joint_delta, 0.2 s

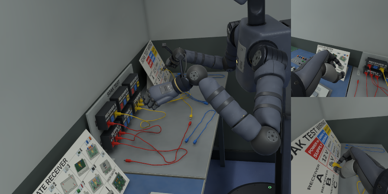R joints -3 40 13 114 -9 -95 121, 454 -573 185, 61 -27 -74, -40 -92 1, 2, tips 20 34 124, 16 58 126, 7 45 63, -10 43 56, -22 42 51. L joints 26 55 -1 128 51 -75 70, 534 275 384, 41 -52 -75, -89 -40 -21, 11, tips 15 -29 124, 15 -65 126, 6 -44 74, -10 -40 66, -21 -39 60. Torso joints 758. Base. Camera 474 1423 953, 6 -90 -43, -99 1 -15

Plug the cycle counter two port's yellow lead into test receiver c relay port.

R573479415517463433505498t500523491i505476489m500500500r500500500l500500501 L501500500499502500500499t500500500i500500500m500500500r500500500l500500500 B500500500
